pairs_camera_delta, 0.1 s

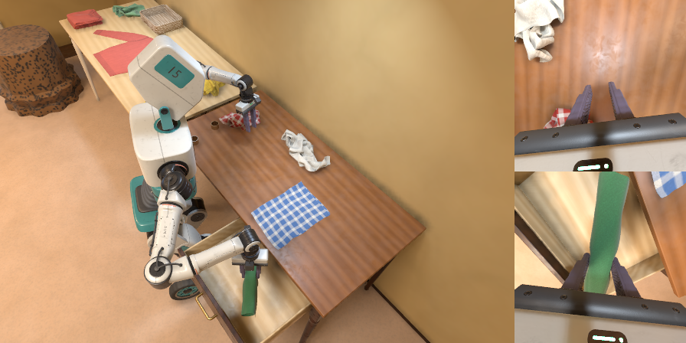R -25 402 1324, 0 67 74, 100 3 -3, 46. L -32 -230 1761, 10 71 69, -65 57 -50, 36. Base. Camera 2118, 3 -64 -77

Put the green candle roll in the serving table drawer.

R: position x=-1 y=+16 z=+19 rotation rx=-0.4 ry=-0.5 rz=-0.9 grip=-3 | L: position x=+0 y=+0 z=+0 | base forward=+0 left=+0 turn_left=+0.0
